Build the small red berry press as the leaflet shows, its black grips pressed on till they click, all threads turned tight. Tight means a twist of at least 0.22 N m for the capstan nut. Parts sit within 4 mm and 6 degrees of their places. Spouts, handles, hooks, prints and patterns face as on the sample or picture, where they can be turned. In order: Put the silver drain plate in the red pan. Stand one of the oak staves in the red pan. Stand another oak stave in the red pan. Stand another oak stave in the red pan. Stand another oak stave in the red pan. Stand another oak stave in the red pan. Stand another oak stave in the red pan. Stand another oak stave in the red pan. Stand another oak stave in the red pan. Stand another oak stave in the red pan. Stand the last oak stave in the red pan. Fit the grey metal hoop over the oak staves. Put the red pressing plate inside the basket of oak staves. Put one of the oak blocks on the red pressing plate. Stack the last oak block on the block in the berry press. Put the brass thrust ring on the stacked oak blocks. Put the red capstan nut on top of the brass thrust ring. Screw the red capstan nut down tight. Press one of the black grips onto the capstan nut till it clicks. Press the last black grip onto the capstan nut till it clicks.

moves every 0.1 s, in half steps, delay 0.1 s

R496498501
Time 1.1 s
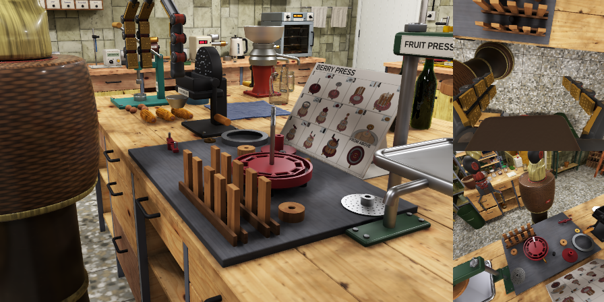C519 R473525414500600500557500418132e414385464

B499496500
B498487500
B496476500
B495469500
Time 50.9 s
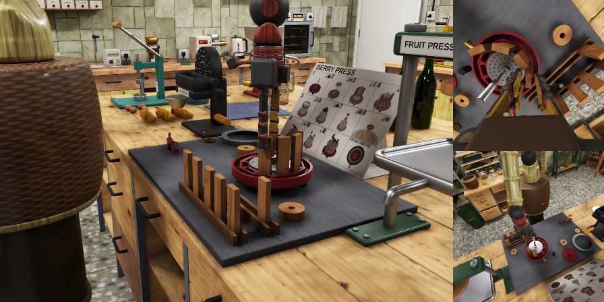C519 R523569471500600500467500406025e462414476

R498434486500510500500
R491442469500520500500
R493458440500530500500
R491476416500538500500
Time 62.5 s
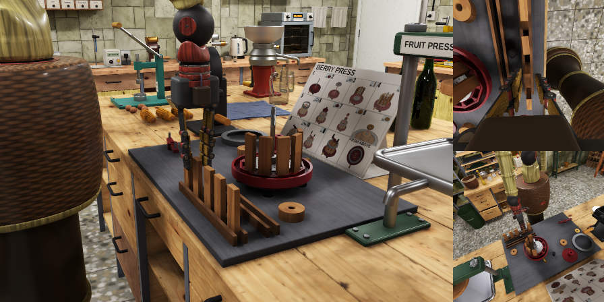C519 R485577458500600500410500456028e452409466

hold
hold
hold
hold
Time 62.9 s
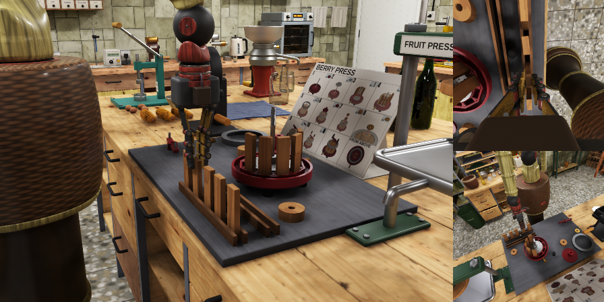C519 R485577458500600500410500456012e452409466

hold
hold
R498488500
R498478500
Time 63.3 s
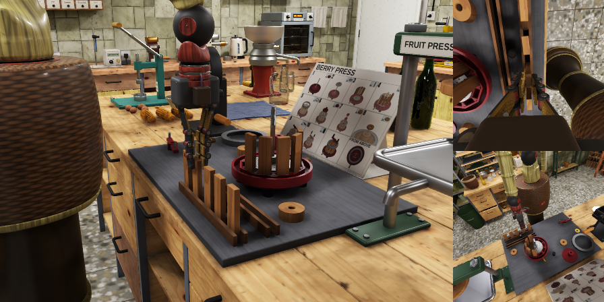C519 R485577458500600500410500456011e452409466

R498458500
R499444504
R505430519500508500500
R515426542500518500500
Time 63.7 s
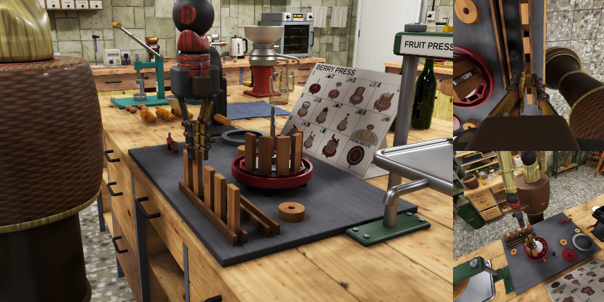C519 R485570458500600500410500456011e447404467

R530430574500530500500
R547440594500536500500
R570462599502540500500
R588484588502542500500
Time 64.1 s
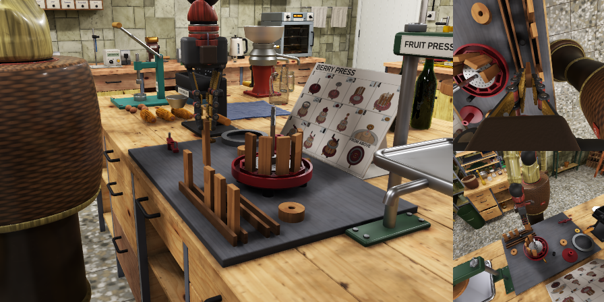C519 R491557471500600499404500472011e441396477

R592510569502540500500
R585526550502532500500
R553536528504520499500
R524536512502510498500
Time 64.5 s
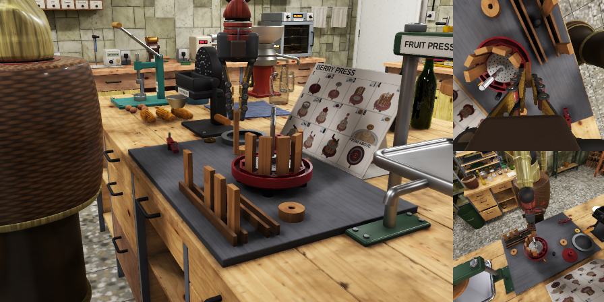C519 R509558486499600499400499499011e450402484

R500524502
hold
hold
hold
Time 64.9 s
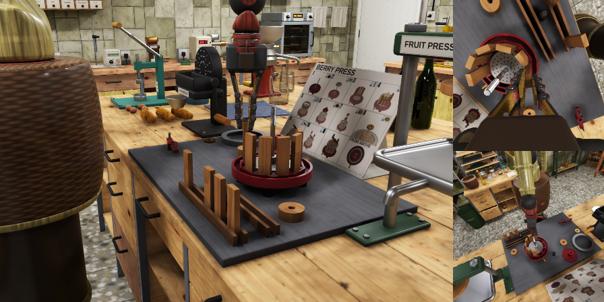C519 R512563487500600500400500503011e455406485

hold
hold
R498498500
R498500500
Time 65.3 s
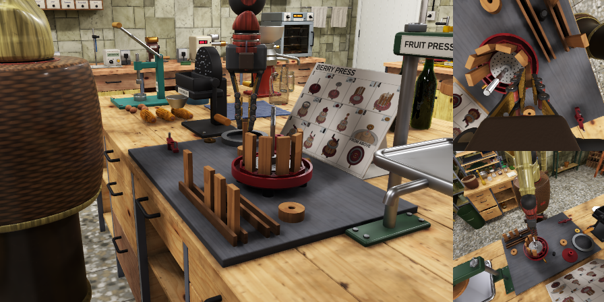C519 R513563487500600500400500503011e455406485

R496502503500500502500
R496504503
R498506502
R498506500
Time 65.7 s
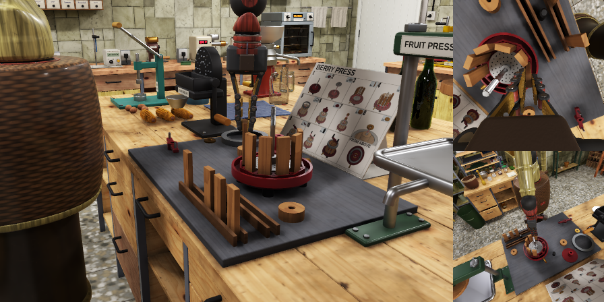C519 R512564488499600500400499503011e456407485

R498506500
R498506500
R496508501
R496508501
